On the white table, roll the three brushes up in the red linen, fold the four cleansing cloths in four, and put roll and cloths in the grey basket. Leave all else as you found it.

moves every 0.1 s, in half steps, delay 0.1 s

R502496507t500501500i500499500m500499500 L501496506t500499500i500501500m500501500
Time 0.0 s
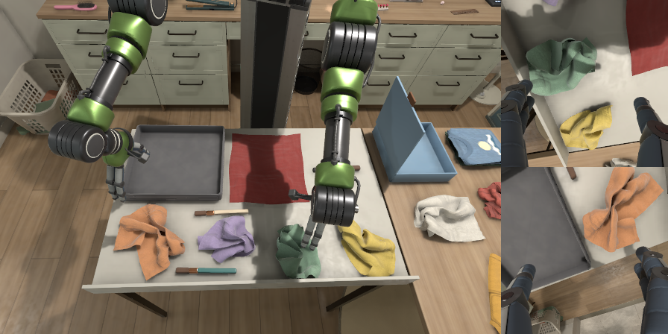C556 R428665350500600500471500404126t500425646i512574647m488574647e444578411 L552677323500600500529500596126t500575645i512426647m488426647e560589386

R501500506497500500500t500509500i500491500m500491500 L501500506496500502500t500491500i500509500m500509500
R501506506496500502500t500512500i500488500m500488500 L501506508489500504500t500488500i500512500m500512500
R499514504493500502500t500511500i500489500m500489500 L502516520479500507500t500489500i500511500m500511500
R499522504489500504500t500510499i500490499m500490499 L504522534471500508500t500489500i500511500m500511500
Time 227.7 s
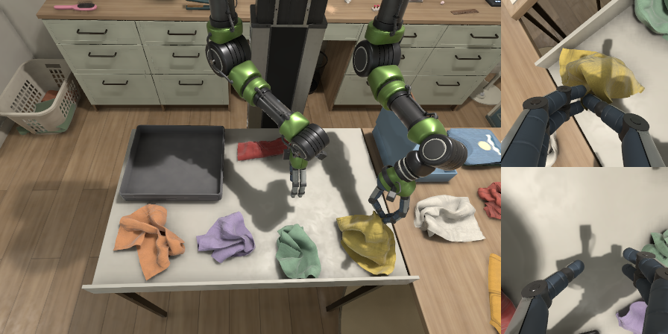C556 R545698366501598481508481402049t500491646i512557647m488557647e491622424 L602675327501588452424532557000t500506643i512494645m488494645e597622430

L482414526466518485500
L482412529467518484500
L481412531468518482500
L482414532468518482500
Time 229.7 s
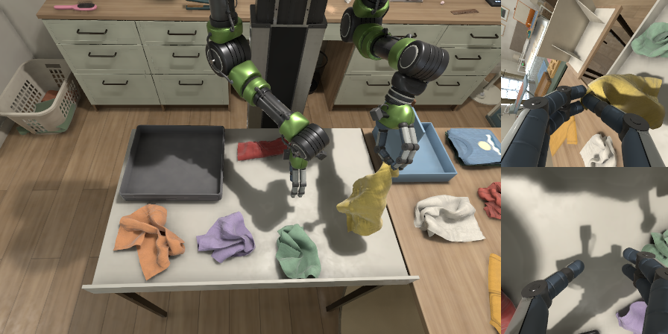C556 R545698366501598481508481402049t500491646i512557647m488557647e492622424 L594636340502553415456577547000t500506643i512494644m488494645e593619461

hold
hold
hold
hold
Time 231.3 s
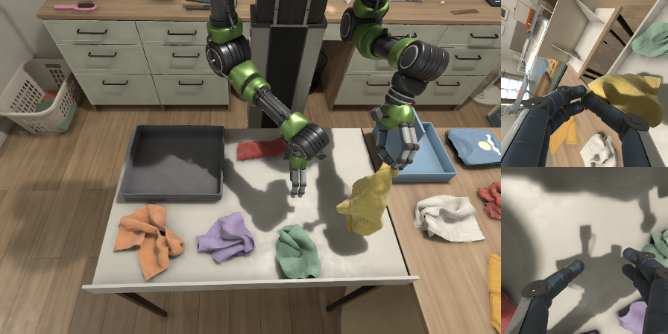C556 R545699366501598481508481402049t500491646i512557647m488557647e492622424 L594636340502553415456577547000t500506643i512494644m488494645e593619461

hold
hold
hold
hold
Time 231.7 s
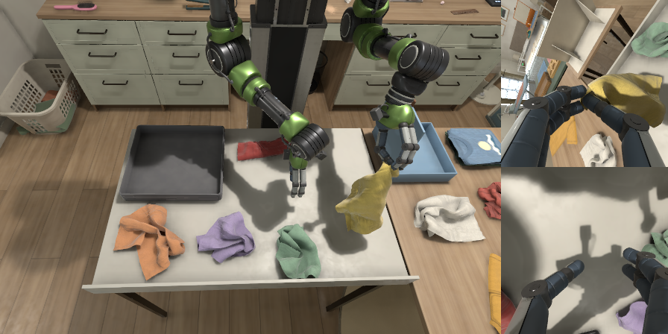C556 R545699366501598481508481402049t500491646i512557647m488557647e492622424 L594636340502553415456577547000t500506643i512494644m488494645e593619461

hold
hold
hold
R500496500494506498500t500494500i500498500m500499500 L493496499
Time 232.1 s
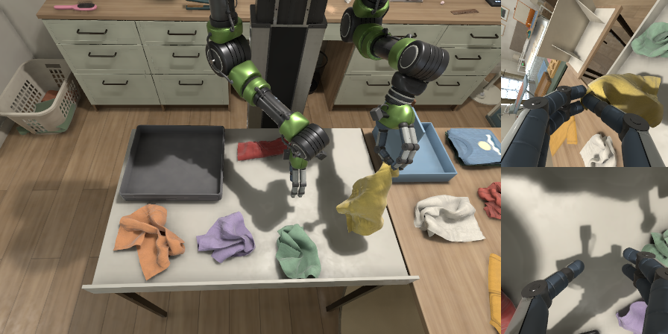C556 R545699366501598481508481402049t500491646i512557647m488557647e492622424 L594636340502553415456577547000t500506643i512494644m488494645e593619461

R498490499487512497500t500477500i500490500m500491500 L488494496498500499500
R499486494477520494500i500488500m500489500 L482490491
R499480492471526492500i500488500m500489500 L477486490
R500478490466528488500i500488500m500489500 L474484487
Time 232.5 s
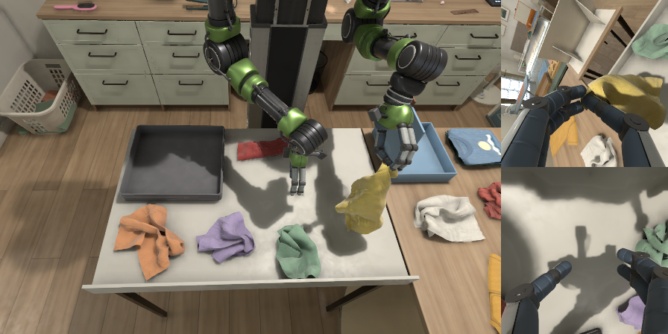C556 R545697365501596473501473404060t500472646i512548647m488549647e490622426 L593635339503553415457577547000t500506643i512494644m488494645e594619460

R502474488464530487500i500488500m500489500 L473482486
R503474487464530487500i500488500m500488500 L473482486497500500500
R502474484464530484500i500499500m500493500 L473484486
R504474482465528483500t500504499i500499500m500499500 L474484487
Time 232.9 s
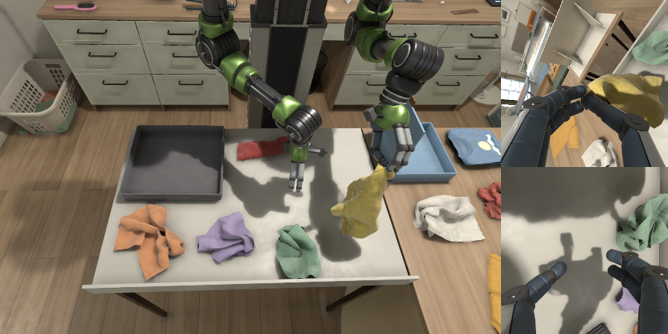C556 R546693362501588453480454413050t500468646i512535647m488535647e482622435 L588632336503552415457577546000t500506643i512494644m488494645e596620456

R502474481464528481500t500500499i500496500m500497500 L474484484
R502474481463526479500t500502500i500497500 L476484486
R502474478463524479500t500504499i500495499m500495499 L474484484
R505472478463522476500t500499501i500497500m500497500 L473484486498500499500
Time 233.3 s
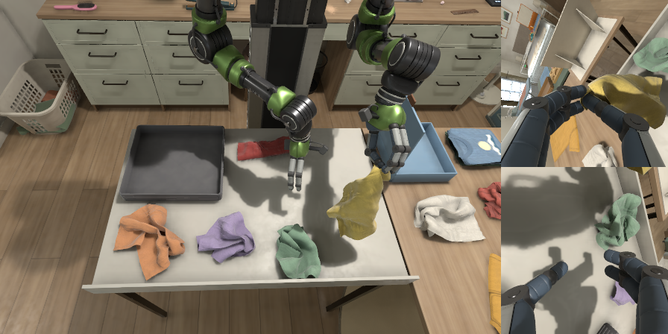C556 R546689359501578438464442426046t500470645i512533647m488534647e478622439 L584630334503552415456577546000t500506643i512494644m488494645e597621453

R506472477464520474500t500498500m500498500 L473484486
R507472475463520473500m500499500 L474484487497500500500
R507472475466520473500 L476482486
R508474473464520471500 L476484486
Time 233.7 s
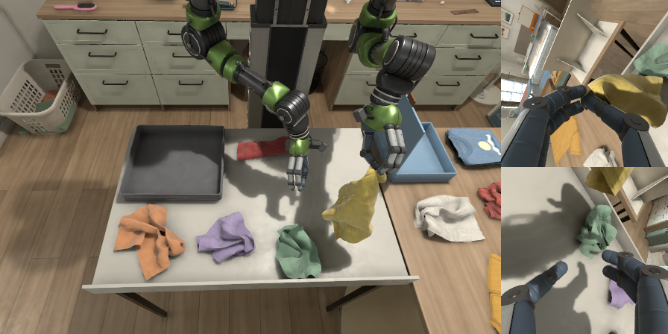C556 R547684354503562422446435447045t500469645i512530647m488531647e472621443 L580627331503551414457578545000t500506643i512494644m488494645e598622448

R510474472465518470500 L474484484
R511474470465518470500 L474484484
R512474472466516468500 L473484486498502499500
R511476473471516469500 L477484487
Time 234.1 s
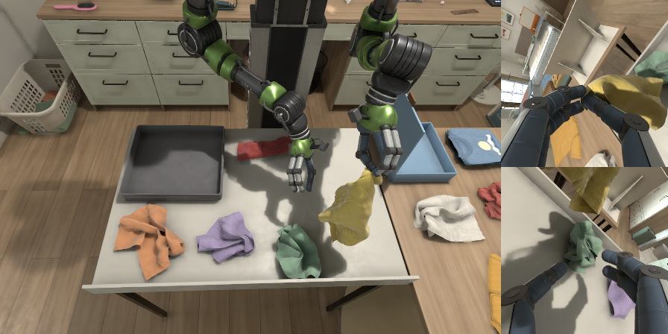C556 R549679348503545411430437466045t500469645i512530647m488531647e470620444 L576625328503551414457578545000t500506643i512494644m488494645e598622444

R511478476472512470500 L479486488
R511482480477510477500 L483488492499500502500
R508486486482506484500 L487492494
R505492494490504490500 L491494498
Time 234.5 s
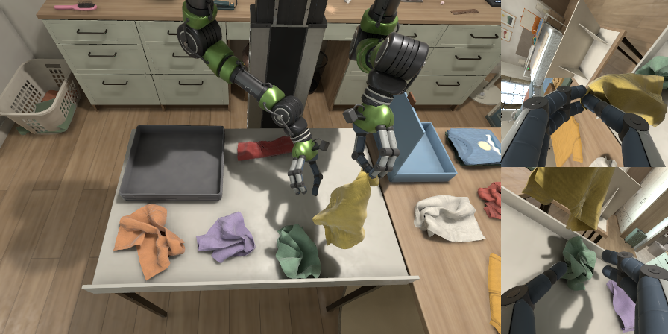C556 R550676345502534406421443478045t500469645i512530647m488531647e470620443 L573623326502550414457579544000t500506643i512494644m488494645e597622441

R501494498
hold
hold
L500498503498500499500
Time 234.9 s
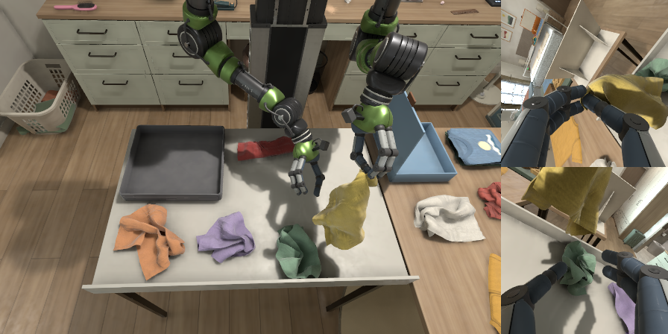C556 R551675344502531405418446480045t500469645i512530647m488531647e470621443 L572623326502550413457578544000t500506643i512494644m488494645e597622440

hold
hold
hold
hold
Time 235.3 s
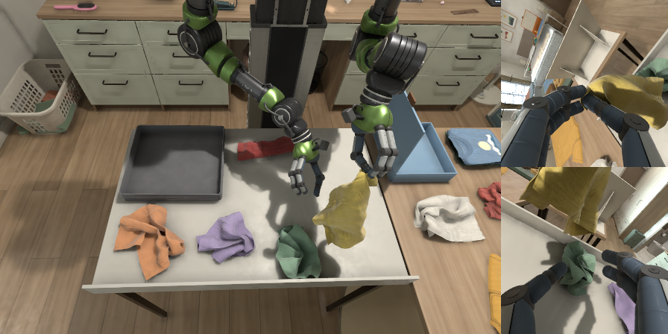C556 R551675344502531405419446480045t500469645i512530647m488531647e470621443 L572623326502550413457579544000t500506643i512494644m488494645e597622440

hold
hold
hold
hold
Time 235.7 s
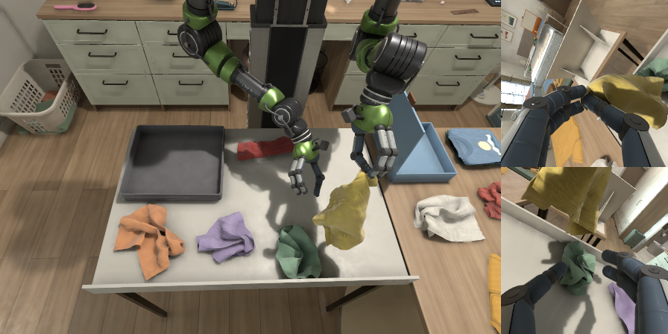C556 R551675344502531405419445480045t500469645i512530647m488531647e470621443 L572623326502550413457579544000t500506643i512494644m488494645e597622440

hold
hold
hold
R501498498495498506500t500498500i500502500m500501500
R502498494490498513500
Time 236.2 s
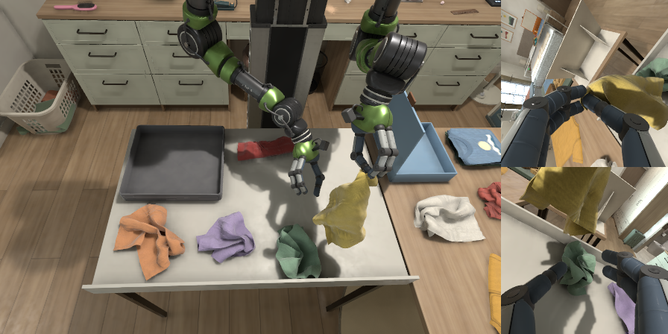C556 R551675344502531405419445480045t500469645i512530647m488531647e470621443 L572623326502550413457579544000t500506643i512494644m488494645e597622440

R503496487481498521500
R504496482477498525500
R506494479472498529500
R506494479472496532500
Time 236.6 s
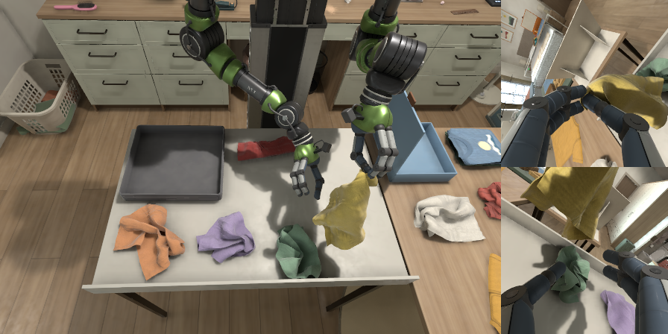C556 R551674341501521402426435485048t500467645i512532647m488532647e472621441 L572623326502550413457579544000t500506643i512494644m488494645e597622440

R508492481472496532500
R505492481472496532500
R505492481471498530500
R506494479471498530500
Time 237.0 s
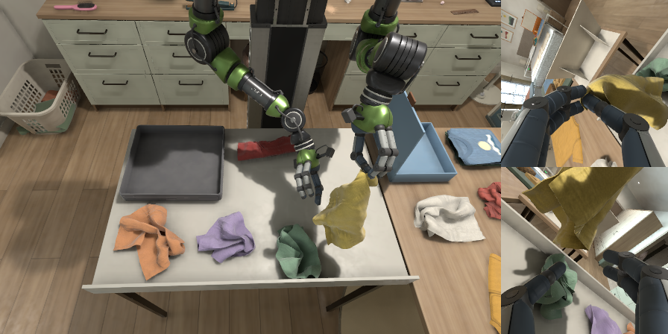C556 R552673337501504400440420497048t500467645i512532647m488532647e477622437 L572623326502550413457579544000t500506643i512494644m488494645e597622440

R505494481474498530500
R504494482475498529500
R503496487480498522500
R502496491485498516500
